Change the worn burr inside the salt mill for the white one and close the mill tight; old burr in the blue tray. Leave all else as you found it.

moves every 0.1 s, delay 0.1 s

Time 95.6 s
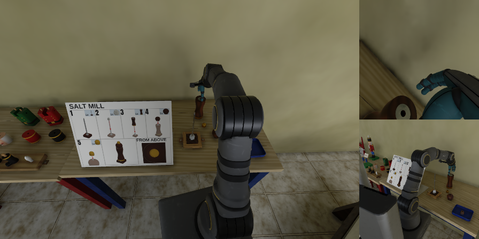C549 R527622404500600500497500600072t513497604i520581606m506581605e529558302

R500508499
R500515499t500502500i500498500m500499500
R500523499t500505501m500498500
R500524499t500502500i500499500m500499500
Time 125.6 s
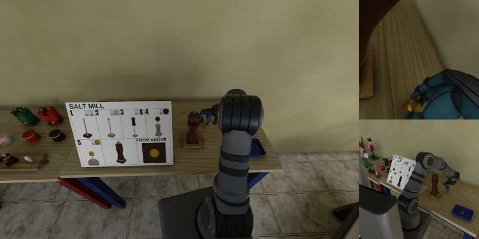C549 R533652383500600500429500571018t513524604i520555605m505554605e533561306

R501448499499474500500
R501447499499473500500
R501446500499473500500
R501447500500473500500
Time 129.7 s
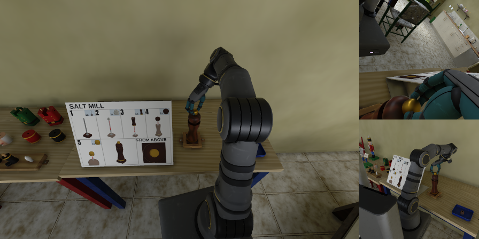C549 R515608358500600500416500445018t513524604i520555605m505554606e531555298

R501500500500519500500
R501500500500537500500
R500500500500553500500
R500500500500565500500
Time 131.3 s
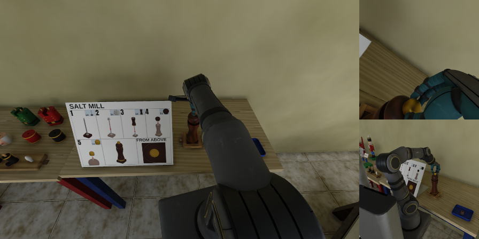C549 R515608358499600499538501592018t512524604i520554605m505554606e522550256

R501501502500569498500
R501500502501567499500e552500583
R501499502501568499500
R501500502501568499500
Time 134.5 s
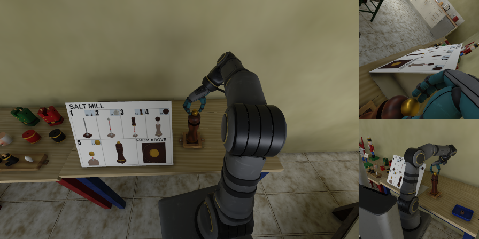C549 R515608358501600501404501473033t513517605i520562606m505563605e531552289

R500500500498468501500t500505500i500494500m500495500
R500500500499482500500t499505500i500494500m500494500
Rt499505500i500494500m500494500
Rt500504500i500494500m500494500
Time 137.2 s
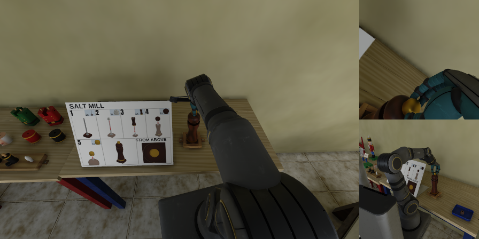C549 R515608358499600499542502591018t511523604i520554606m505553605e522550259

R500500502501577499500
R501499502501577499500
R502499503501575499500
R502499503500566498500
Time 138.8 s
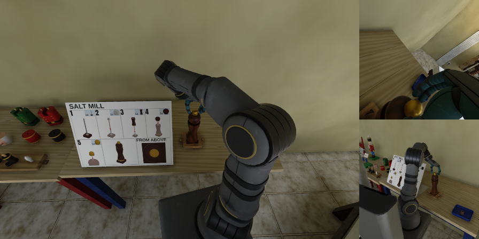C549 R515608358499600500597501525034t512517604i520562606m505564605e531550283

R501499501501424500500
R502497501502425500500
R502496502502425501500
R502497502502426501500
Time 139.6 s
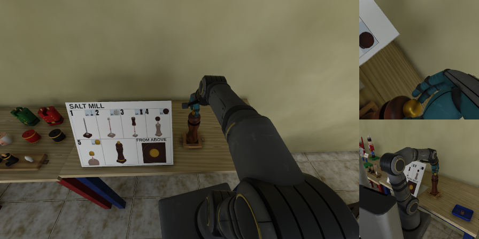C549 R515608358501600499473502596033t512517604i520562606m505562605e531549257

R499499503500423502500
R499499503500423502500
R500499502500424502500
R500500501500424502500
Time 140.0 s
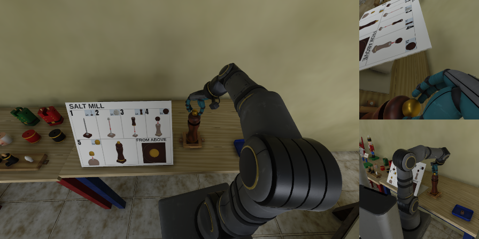C549 R515608358501600500407501538033t513516604i520562606m505562605e532549277

R500500501499425501500
R500500500499433501500
R500500500499444501500t500502500i500497500m500498500
R500500500499463501500t500505500i500493500m500495500
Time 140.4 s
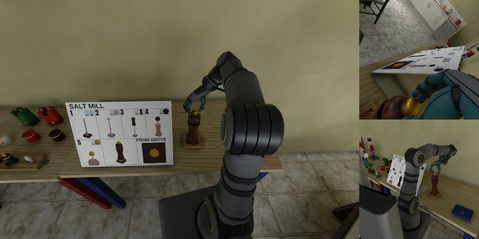C549 R515608358501600501405501470033t513516604i520562606m505562605e530553292

R500500500499479500500
R500500500499491500500t500505500i500493500m501495500
Rt500504500i500498499m501495500
Rt500502500m500495500
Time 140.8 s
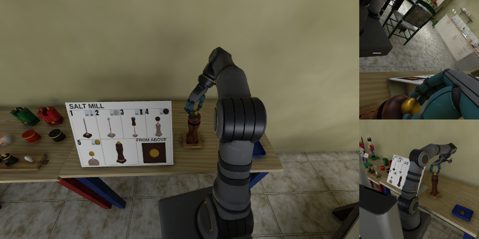C549 R515608358500600500420500441023t513521605i520556606m505557605e529556299

Rt500499500m500495500
Rt500504499i499496499m500499499
Rt500510498i499494499m500497498
Rt501511497i499494499
R500500501500504500500m499496499
R500500501500514500500i499493498m499496498
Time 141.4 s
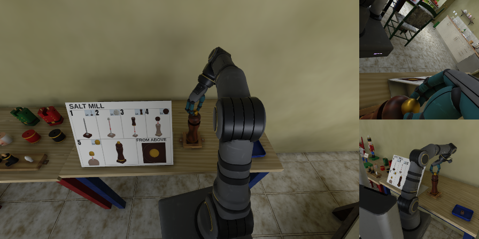C549 R515608358500600500420500440019t513523604i520555605m506554605e529556299

R500500501500529500500m500495498
R501500500500548500500t501510497
R501500500500562500500
R501500500500571500500t501511498
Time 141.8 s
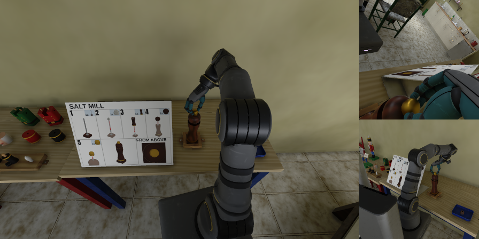C549 R515608358500600500408500461018t512523604i520554605m505553605e530554295

R500500500500574500500t502512497
R500500500500575500500t502513496i499493498
R500500500500576500500t503514496m499495498
R500500501501576500500
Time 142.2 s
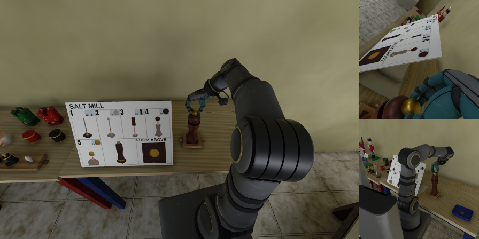C549 R515609358501600499407501536018t512523604i520554605m506553605e533549276

R500500501501575500500
R500499501502574500500
R499499501502573500500e472504474
R499500501502572499500
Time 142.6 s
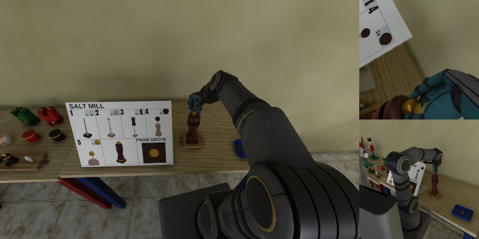C549 R515609358500600498462502592018t511523604i520554605m505553605e533549259

R499500502501572499500
R500500502500573498500
R500501502500575499500
R500500502500576498500
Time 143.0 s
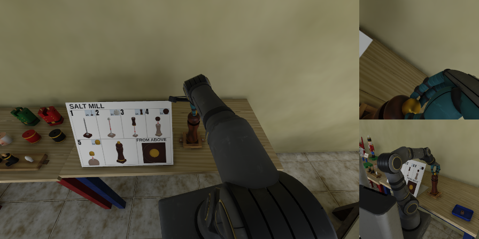C549 R515609358499600499536501593018t511523604i520554605m505553604e523550257

R500499502501577498500
R501499503501577499500
R502499503501574499500
R502500502500564498500t505513496i498492498
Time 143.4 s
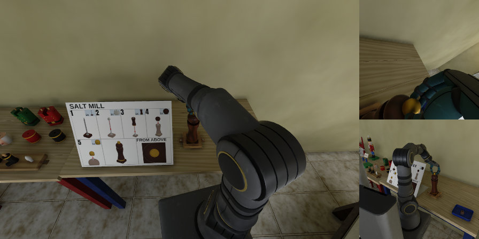C549 R515609358499600500593501538018t511523604i520554605m505553604e529549278

R502500501499551498500t503509498i499495499m500497499
R501500500499533498500t500503500i500498500m500499500
Rt499499500i500500499m500501500
Rt499499500i500501500m500501500
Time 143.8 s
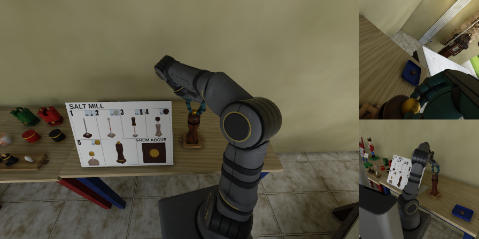C549 R515608358500600501598500478019t512523604i521555605m505553605e534555297

R500500501499499500500t500498500i500502500m500502500
R501500501499487500500t500498500i500502500m500502500
R501500501499474500500t501495500i500506500m500506500
R500500500500455501500m500507500
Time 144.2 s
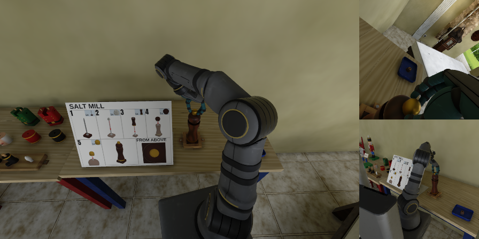C549 R515609359500600500597500475023t511521604i521557605m505556605e534556298

R500499500500440501500t501497500m501507500
R500500499500430500500t501499500i499501500m501503500
R501501499500426499500m501500500
R501500500500425499500m500499500
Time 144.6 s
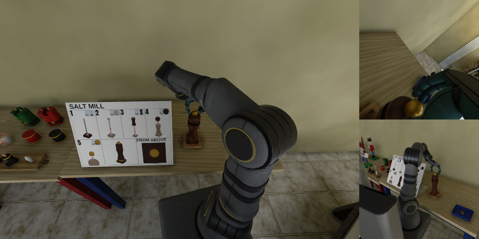C549 R515609358499600500596501529033t512517604i520562605m505563605e530550281

R501498501501425500500
R501496502502425501500
R501496502502425501500
R502497502502426501500
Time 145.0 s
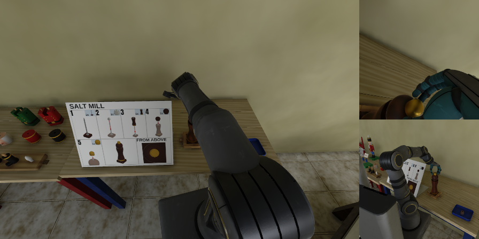C549 R515609358500600498545502589033t512517604i520562605m505562605e522550259

R502499502502427501500
R502500502501427501500
R501500502500426502500
R500500502500424502500
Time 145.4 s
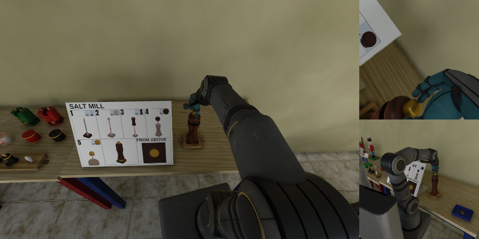C549 R515609358501600499469501595033t512517604i520562605m505562605e531549258

R499499502500423502500
R499499502501423502500
R499499502500423502500
R499500501500424502500
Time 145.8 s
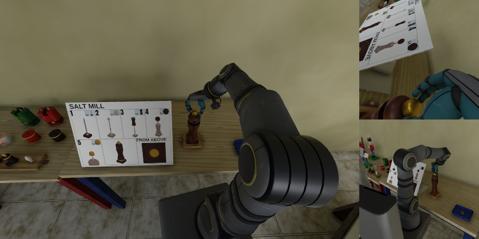C549 R515609358502600500410501543033t512517604i520562605m505562605e533548273

R500500501499426501500
R500500501499435501500
R500500500498448501500t500502500i500497500m500498500
R500500500498466500500t500505500i500495500m500495500
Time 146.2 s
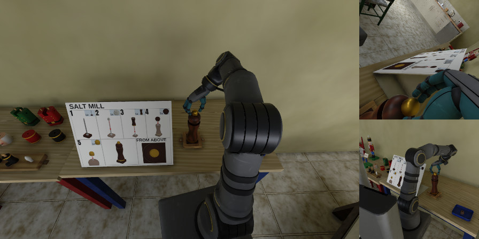C549 R515609358501600501406501467033t512517604i520562605m505562605e530553293

R500500500499482500500i500495500
Rt500504500i500495500m500495500
Rt500504500i500495500m500495500
R501500500500499500500i500500499m500495500
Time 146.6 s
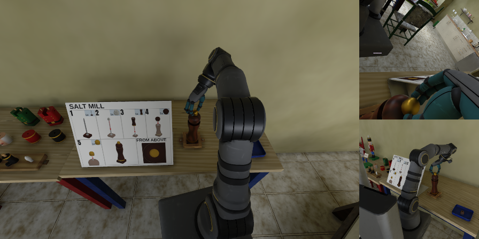C549 R515609358500600500420500440023t513521604i520557606m505557605e529556299

Rt500499500i500501499m500495500
Rt501500500i500498500m500499500
Rt501505499i500495500m500499499
Rt501509498i499494499m500498498
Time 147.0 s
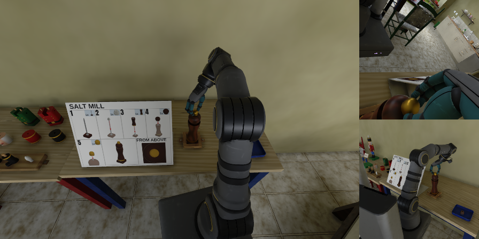C549 R515609358500600500420500440021t513521605i520556605m505553605e529556299

R500500501500506500500t500508498i499496499m500498499
R500500501500517500500t500508498i499495499m500497499
R500500500500534500500t500509498
R501500500500551500500t501509498m500496499
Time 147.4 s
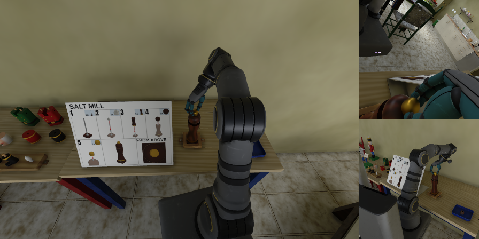C549 R515609358500600500417500444019t512523604i520556606m505554605e529556298

R501500500500565500500t502509498i499494498
R500499500500572501500
R500499500500575501500
R500500500500575501500t503511497
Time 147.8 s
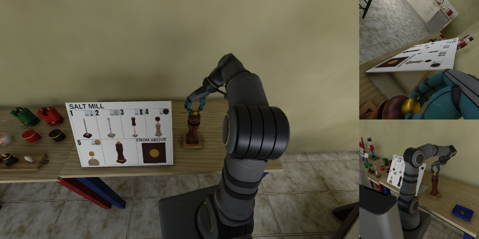C549 R515609358501600500400501501018t511523604i520555605m505553605e531550285

R500500500500575500500t503512497i499494498m500496498
R500500500500575500500t504513496i499493498m500495498
R500500500501575500500
R499499501502574500500
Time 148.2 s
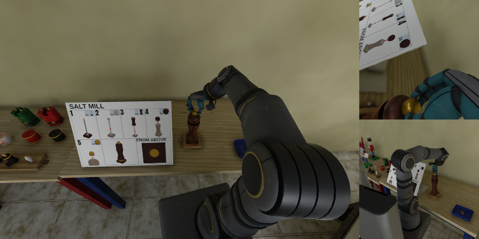C549 R515609358500600498431502573018t511523604i520555605m506553605e534548265

R499499501502573499500e470505476
R498499502501572499500
R499500502501573499500
R500500502501574499500
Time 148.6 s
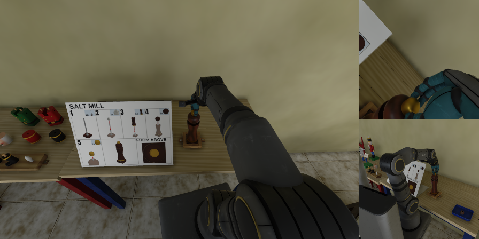C549 R515609358499600499503501600018t512524604i520555605m506553605e528550256

R501501502501575498500
R501500502501576498500
R501499502501576498500
R501499503501576499500
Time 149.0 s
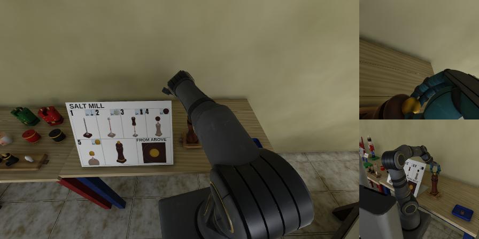C549 R515609358499600499573501568018t512524604i520555605m506553605e523549266

R501499503501572499500
R501500502500562499500
R501500501499547498500t503508498i499495499m500497499
R501500500498530499500t500501500i500499500m500499500
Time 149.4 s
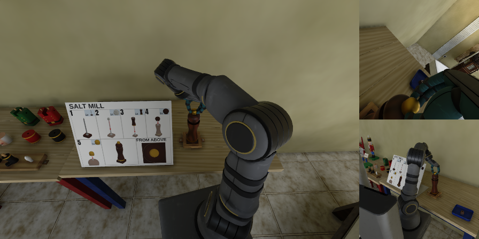C549 R515608358499600501600501498018t512524604i520555605m506553605e533553291

Rt500499500i500501500m500501500
R501500500499506500500t500499500i500501500m500502500
R500500501500496500500t500498500i500502500m500502500
R501500501500485500500t500497500i500503500m500502500
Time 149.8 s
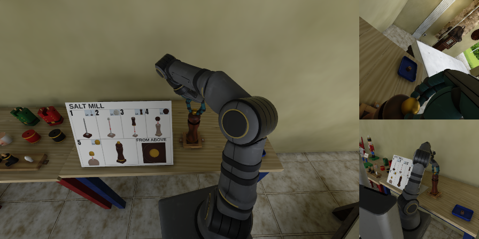C549 R515609358500600500596500472021t511522604i521557605m506554605e534556299

R501500501500470500500t501495500i500505500m500507500
R501499500500452500500m500508500
R500499500500438500500m500507500
R500500499500429500500m500502500
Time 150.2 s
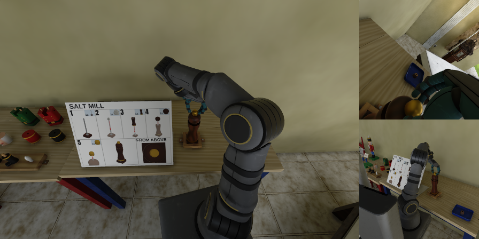C549 R515609359499600500600501497031t512518604i521561606m506561605e533553292

R500501499500426499500
R501500500500425499500m500499500
R501498501501425500500m500499500
R502496502502424501500
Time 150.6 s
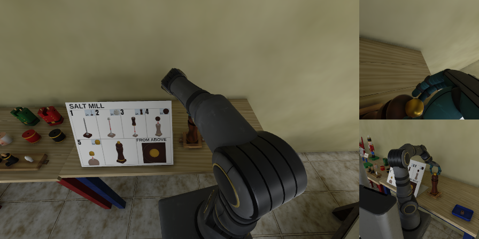C549 R515609358500600498574502567033t512517604i521562606m506563605e523549266

R502496502502425501500
R502497502502426501500
R502499502502427501500
R501500502501426501500
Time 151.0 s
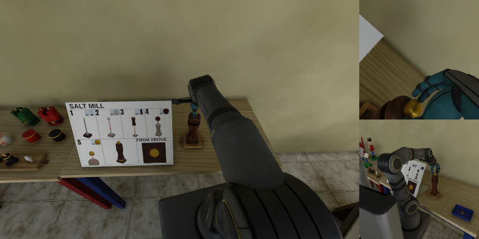C549 R515609358501600499503501600033t512517604i521562606m506562605e527550256

R501500502501425502500
R500500502500424502500
R499499503500424502500
R499499502500424502500
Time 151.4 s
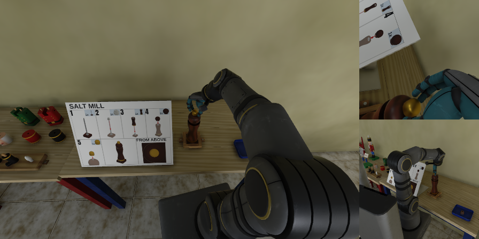C549 R516609358501600499431502573033t512517604i521562606m506562605e534548265

R499499502500424502500
R500500501500424502500
R500500501499427501500
R500500501499437501500
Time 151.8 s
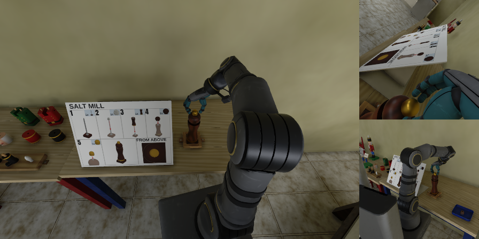C549 R515608358501600501400501501033t512517604i521562606m506562605e531550285

R499500500498451501500t500503501i499495500m500496500
R500500500499469500500t500504501i499494500m500495500
R500500500499484500500t500504500i500494500m500495500
Rt500506500i500494500m500495500
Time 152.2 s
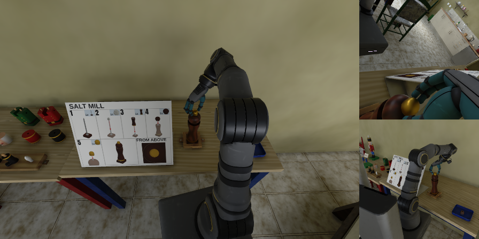C549 R515608358500600500418500442026t513519605i520558606m506559605e529556299

Rt500505500i500499500m500495500
Rt500502500m500495500
Rt500499499m500495500
Rt501505499i500495499m500499499
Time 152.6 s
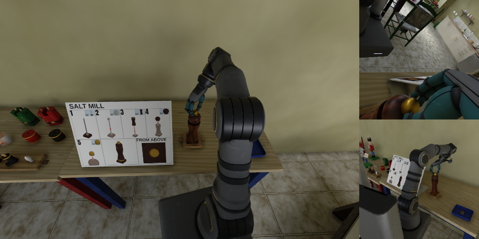C549 R515608358500600500420500440021t512522605i520557606m506553606e529556299

Rt501511497i499492498m499498498
Ri499494499
R501500500500508500500t501511497i499494498m500497498
R501500500500519500500t501510498i499493498
R501500500500537500500m500497499
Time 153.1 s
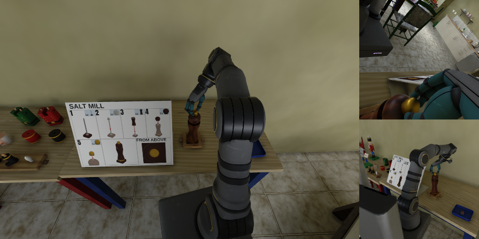C549 R515609358500600500418500443018t512524604i520556606m505553604e529556299

R501500500500554500500
R501500500500567500500
R500500500500573500500t503511497i499493498m500496499
R500500500500575500500t504512497i499492498
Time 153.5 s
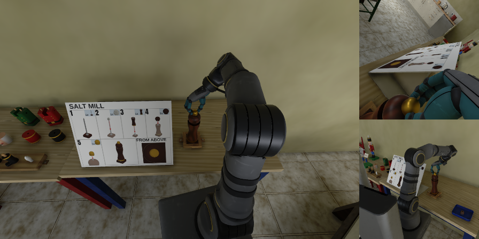C549 R515609358501600500400501494018t511524604i520555605m505553604e531552289

R500500500500575500500t504514496m500495499
R500500500501576500500i498492498
R500500500501576500500
R499500500502575500500
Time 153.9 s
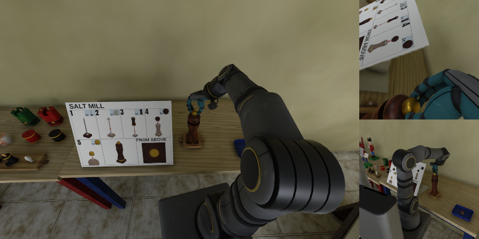C549 R515609358501600498427502569017t511524604i520555605m505553605e534548269

R499500501502573500500i499491498
R498500501502572500500e468504479
R499500502501572499500
R499500502501573499500
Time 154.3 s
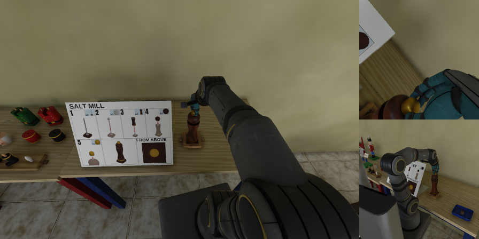C549 R515609358499600499497501600017t511524604i521555606m505553605e530549256

R500501502500574498500
R500501502501575498500t505514496
R501500502501576498500
R501500503501577499500
